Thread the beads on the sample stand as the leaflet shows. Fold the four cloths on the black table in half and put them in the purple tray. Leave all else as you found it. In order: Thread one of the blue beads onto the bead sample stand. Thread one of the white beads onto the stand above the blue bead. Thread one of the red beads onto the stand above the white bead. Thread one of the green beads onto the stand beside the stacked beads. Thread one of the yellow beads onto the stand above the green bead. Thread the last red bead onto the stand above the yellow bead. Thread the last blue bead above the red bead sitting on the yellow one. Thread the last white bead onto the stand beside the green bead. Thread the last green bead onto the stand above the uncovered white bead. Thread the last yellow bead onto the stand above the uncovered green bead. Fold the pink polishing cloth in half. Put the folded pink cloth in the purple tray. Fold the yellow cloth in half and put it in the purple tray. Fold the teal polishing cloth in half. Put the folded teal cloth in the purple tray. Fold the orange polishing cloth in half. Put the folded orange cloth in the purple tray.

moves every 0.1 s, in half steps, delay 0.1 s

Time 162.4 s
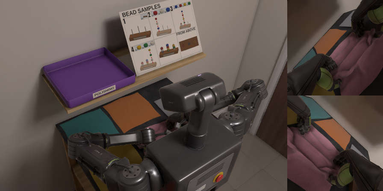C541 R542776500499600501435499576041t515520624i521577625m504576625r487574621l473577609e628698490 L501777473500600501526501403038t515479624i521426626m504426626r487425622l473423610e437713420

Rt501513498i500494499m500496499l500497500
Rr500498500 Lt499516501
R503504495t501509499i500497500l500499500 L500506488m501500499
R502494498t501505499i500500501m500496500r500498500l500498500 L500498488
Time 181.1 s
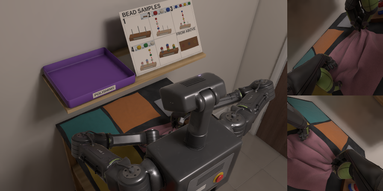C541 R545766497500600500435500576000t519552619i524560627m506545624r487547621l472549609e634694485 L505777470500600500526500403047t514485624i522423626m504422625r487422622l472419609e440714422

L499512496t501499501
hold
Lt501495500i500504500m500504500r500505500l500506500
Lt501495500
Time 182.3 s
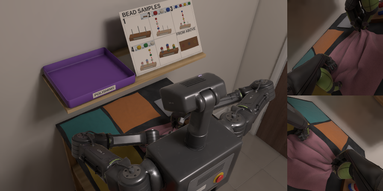C541 R545766497500600500435500576000t519552619i524560627m506545624r487547621l472549609e634694485 L505777471500600500526500403045t513486624i521424625m504428625r487434622l472434609e440714422

Lt503474495i500512498m500506498
Lt505459488i499520495m500511497r500496500l501495500
Lt506455484i499522494m501513496r500500499l501500500
Lt504469487i499519494m501511497r500505500l500505500
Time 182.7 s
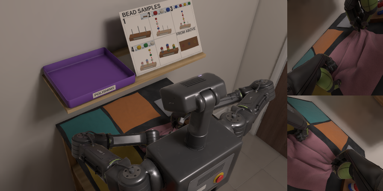C541 R545766497500600500435500576000t519552619i524560627m506545624r487547621l472549609e634694485 L505777470500600500526500403021t515469622i521432624m504433624r487432622l472430609e440714422

Lt502487495i500514496m500510498r500507500l500507500
Li500516496r500507500l500507500
Lt502486494i500517495m500508499r500506500l500506500
Lt502484492i500519494m501508498r500505500l500505500
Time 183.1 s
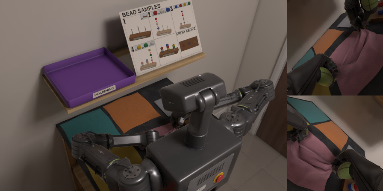C541 R545766497500600500435500576000t519552619i524560627m506545624r487547621l472549609e634694485 L505778470500600501526501403000t517451616i520438623m504442622r487438622l472436609e440714422

Lt502483491i500520493m501508498r500504500l500504500
L499510494498500498500t502482491i499521493m500507498r500504500l500504500
Lt502481490i499522492m500507498r500504500l500503500
Ll500503500
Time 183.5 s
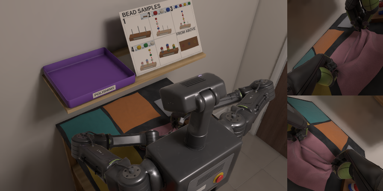C541 R545766497500600500435500576000t519552619i524560627m506545624r487547621l472549609e634694485 L505777470500600501526501403000t518451618i521439624m504447622r487444622l472442609e440714421

Lt502479488i500523491m501508497r500503500l500503500
L503510495t501478488i497523491
L505508495i494523491m500505498r500502500l500502500
L507502495t501479488m500506498r500502500l501502500
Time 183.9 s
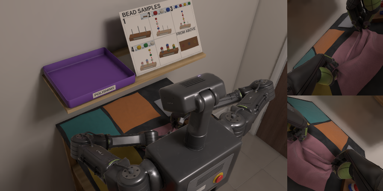C541 R545766497500600500435500576000t519552619i524560627m506545624r487547621l472549609e634694485 L504777470500600501526501404000t519449618i529443625m505451622r487447622l472446609e439714421

L503496493i492522491r500503500l501502500
L501490494t502478487m501507497l500502500
L497482496i492523490r500502500l500502500
L497478496i494525489m501508497l500502500
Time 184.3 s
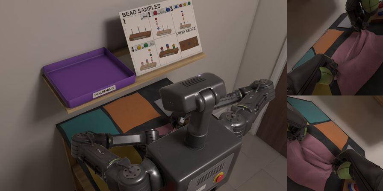C541 R545767497500600500435500576000t519552619i524560627m506545624r487547621l472549609e634694485 L505776470501600500526500403000t517448618i525441626m504451623r487450622l473448609e439714421

L497478496t503478486r500501500
L498478498r500501500
L500478498t503477486i494526488m500509495r500501500l500501500
L499480496
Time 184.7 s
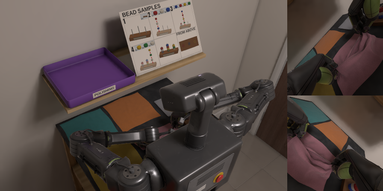C541 R545766497500600500435500576000t519552619i524560627m506545624r487547621l472549609e634694485 L505772470501600500526500403000t517448619i525441626m505451624r487452622l472450609e439711422

L500480498r500501500
L498482498t504477486i495527488l500501500
L500488498
L500492498i495528488
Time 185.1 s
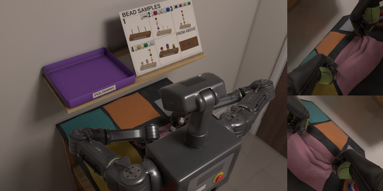C541 R545766497500600500435500576000t519552619i524560627m506545624r487547621l472549609e634694485 L505768470501600500526500403000t516448619i523440627m502453623r487453622l472451609e438708422

Lt505476485i496529487m503508496
Lm503509496
hold
Lm499511494
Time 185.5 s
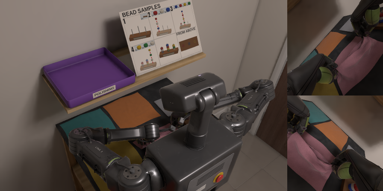C541 R545766497500600500435500576000t519552619i524560627m506545624r487547621l472549609e634694485 L505767470501600500526500403000t518448619i525440627m506451625r487453622l472451609e438708422

hold
hold
hold
hold
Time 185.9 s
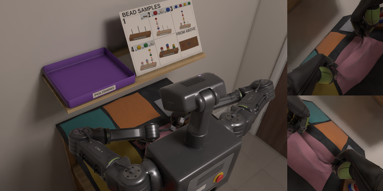C541 R545766497500600500435500576000t519552619i524560627m506545624r487547621l472549609e634694485 L505767470501600500526500403000t517448619i524439627m503453624r487453622l472451609e438708422

R500490498 L498490498i495530486
R498482500 L498482498
R496470501 L496470499
R496460501 L494462501e496482501
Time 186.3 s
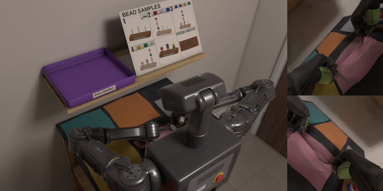C541 R545765497500600500435500576000t519552619i524560627m506545624r487547621l472549609e635694485 L505766470501600500526500403000t517448619i524439627m503454624r487453622l472451609e438707422

R495454503 L494456501e496480501
R493454504 L494454501e496478501
R493454505 L493454504
R493454505 L491456504i495530487
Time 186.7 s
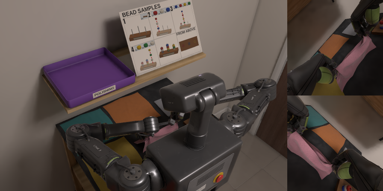C541 R544756498500600500435500576000t519552619i524560627m506545624r487547621l472549609e635692484 L503757471501600500526500403000t517448619i524439627m503454624r487453622l472451609e436703422

R491456504 L490456502
R488456502 L488456502
R484458501502500500500 L484458499t504475484i496531486
R481458498 L481458498502500502500
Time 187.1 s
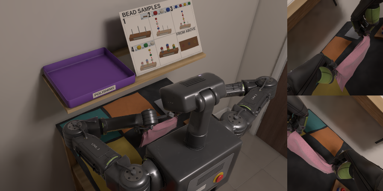C541 R542745500500600500435500576000t519552619i524560627m506545624r487547621l472549609e634689485 L501746472501600500526500403000t516448619i523439628m503454624r487453622l472451609e434695421

R479458496 L478458494
R475460495e479478518 L474460493
R472460491502500502500e475478519 L472462491502500502500
R469462488e469478520 L469462490
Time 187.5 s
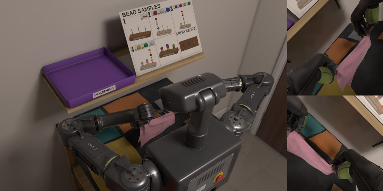C541 R538738500500600500435499576000t519552619i524560627m506545624r487547621l472549609e630686488 L497738472500600501526501403000t517448619i523439628m503454624r487453622l472451609e431691418

R467462486502500502500 L467462488502500502500
R467462486502500502500 L465464487504500501500
R465466487503500504500 L465466487
R467470488 L467470488502500500500
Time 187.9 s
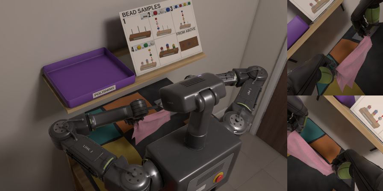C541 R531730498498600502435497576000t519552619i524560627m506545624r487547621l472549609e623681493 L489730470499600503526504404000t517448619i523439628m503454624r487453622l472451609e426687412

R476478491502500502500 L476478491502500500500
R484486491 L484486491
R491492494 L493492493
hold
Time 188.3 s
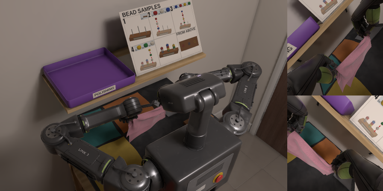C541 R525725496497600504435495576000t519552619i524560627m506545624r487547621l472549609e617678496 L484726468499600505526505404000t517448619i523439628m503454624r487453622l472451609e423685406

hold
L500498498
hold
hold
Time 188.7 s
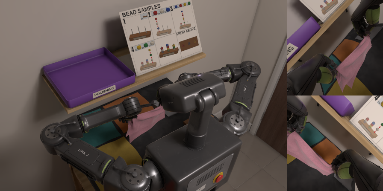C541 R524725496497600504435495576000t519552619i524560627m506545624r487547621l472549609e616678496 L483726468499600505526505404000t517448619i523439628m503454624r487453622l472451609e422685405

hold
hold
hold
hold
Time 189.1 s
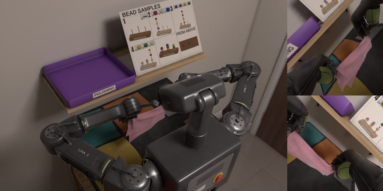C541 R524725496497600504435495576000t519552619i524560627m506545624r487547621l472549609e616678496 L483725468499600505526505404000t517448619i523439628m503454624r487453622l472451609e422685405

R495490495 L495490493
R488480490 L488482490
R478468482 L478470484
R471458477 L471460477
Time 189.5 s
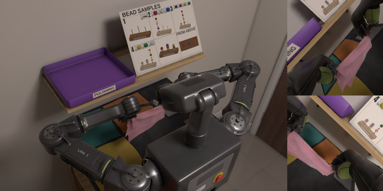C541 R523723495497600504435495576000t519552619i524560627m506545624r487547621l472549609e615677496 L482724468499600505526505404000t517448619i523439628m503454624r487453622l472451609e422684404

R467452476 L467452476502500502500
R464448474e456458505 L465446476
R465446476e455454501 L465446476
R467444476502500502500 L465446476
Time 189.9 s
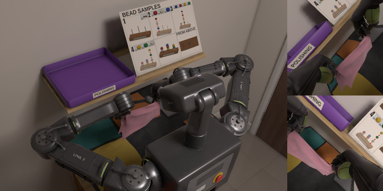C541 R516713491497600504435495576000t519552619i524560627m506545624r487547621l472549609e605670498 L475714463499600506526506404000t517448619i523439628m503454624r487453622l472451609e418680396

R467444478 L467444478
R467444480 L469444480
R470444482 L469444480502500502500
R470444482 L470444482
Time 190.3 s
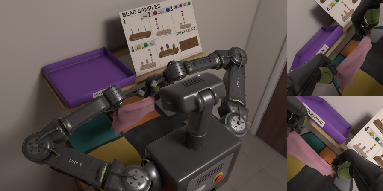C541 R509701486496600505435494576000t519552619i524560627m506545624r487547621l472549609e596661498 L468702459499600506526506404000t517448619i523439628m503454624r487453622l472451609e416675387

R469442480502500502500 L470442482
R471440479503498504500 L469440480502500500500
R471440479503498504500e470462482 L469438480504500501500
R471438479505500503500 L471438479504500501500
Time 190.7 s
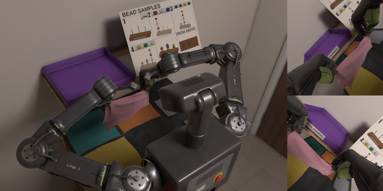C541 R502689482495600506435492576000t519552619i524560627m506545624r487547621l472549609e588654495 L461689455499600508526508404000t517448619i523439628m503454624r487453622l472451609e415672380

R472438481505500503500 L471438479504500501500
R472438483503500504500 L472438481504500501500
R473438485503500504500 L475438487504500501500
R475438489503500504500 L476438491505500503500
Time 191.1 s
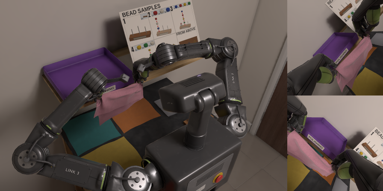C541 R495675479493599508435489575000t519552619i524560627m506545624r487547621l472549609e581646491 L454676451498599511526511404000t517448619i523439628m503454624r487453622l472451609e415669374

R478440494503500504500 L478440494
R482442500 L482440500
R481442508 L481440508
R478440514e479478478 L481440516
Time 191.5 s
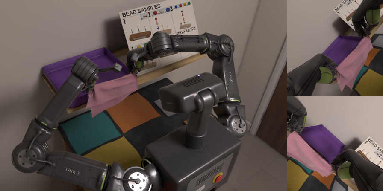C541 R489662477492599510435487575000t519552619i524560627m506545624r487547621l472549609e575640486 L448663450497599513525513404000t517448619i523439628m503454624r487453622l472451609e416664374

R472442524 L474444524
R467450531 L469450531
R465468538 L465468538
R465486542 L465486542
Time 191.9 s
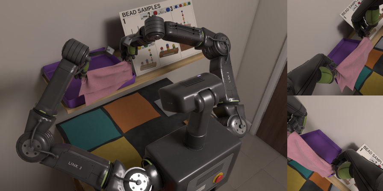C541 R481649483492599510435487575000t519552619i524560627m506545624r487547621l472549609e567637482 L440650456497599513525513404000t517448619i523439628m503454624r487453622l472451609e420658381

R468496545498500500500 L468496545498500500500
R473498546498500498500 L474498546498500498500
R481498538498500498500 L481498538498500498500
R489498525 L489498527498500500500
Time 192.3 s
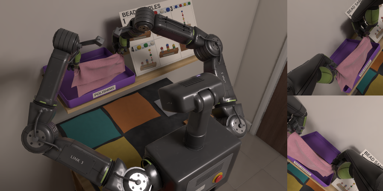C541 R475648492493599509435489575000t519552619i524560627m506545624r487547621l472549609e561638481 L434649465498599511526511404000t517448619i523439628m503454624r487453622l472451609e422657386

R498498511
L502496502
R504498497
hold
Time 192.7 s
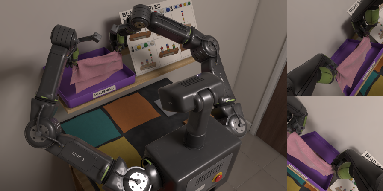C541 R473648496493599508435490575000t519552619i524560627m506545624r487547621l472549609e559639481 L432649468498599510525510404000t517448619i523439628m503454624r487453622l472451609e423657389

hold
hold
hold
hold
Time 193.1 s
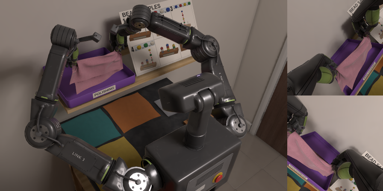C541 R473649496493599508435489576000t519552619i524560627m506545624r487547621l472549609e559639482 L431649468498599510526511404000t517448619i523439628m503454624r487453622l472451609e423657389

R506496499 L508496498
hold
R506498501
hold
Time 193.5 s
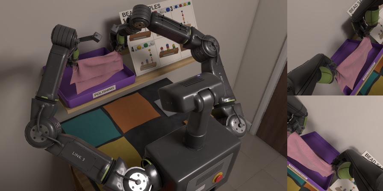C541 R473648496493599508435489576000t519552619i524560627m506545624r487547621l472549609e559639482 L432649468497599510526511404000t517448619i523439628m503454624r487453622l472451609e423657389

R504498499
hold
hold
R500498502 L501498504
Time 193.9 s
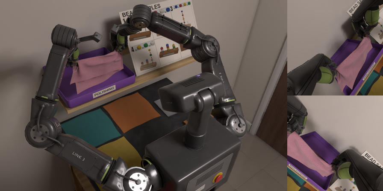C541 R473648496493599508435489576000t519552619i524560627m506545624r487547621l472549609e560639482 L432649468498599510526511404000t517448619i523439628m503454624r487453622l472451609e423657389

R497500507 L498500509
R495504513500500498500 L495504513
R491506518498500498500 L491506518498500500500
R489510518 L489508518498500498500
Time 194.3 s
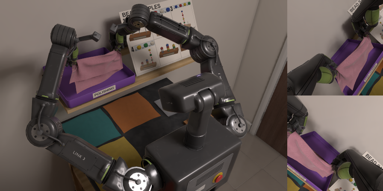C541 R472649498494600508435490576000t519552619i524560627m506545624r487547621l472549609e558640482 L431650471497599510526510404000t517448619i523439628m503454624r487453622l472451609e423657390

R491512518e492504500 L491510516
R496514513500500498500 L496512511498500500500
R499514504 L499514506
R499520504498500498500 L501520504498500500500
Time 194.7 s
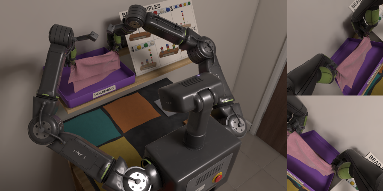C541 R469652502495600507435492576000t519552619i524560627m506545624r487547621l472549609e556641482 L428653474498600508526508404000t517448619i523439628m503454624r487453622l472451609e424658392

R501524504 L499524504498500498500
R501528504498500498500 L499526504498500498500
R499528506498500498500 L501526504
R499524506498500498500 L499524506496500501500
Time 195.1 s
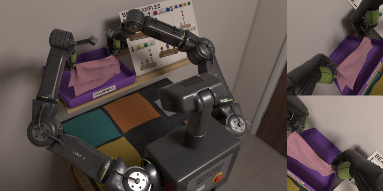C541 R468659503497600505435494576000t519552619i524560627m506545624r487547621l472549609e556644484 L428660475499600506526506404000t517448619i523439628m503454624r487453622l472451609e422662392

R499520506498500498500 L497520507
R496518509 L496518511498500498500
R495516513498500498500 L495516513498500498500
R493516516 L493516516
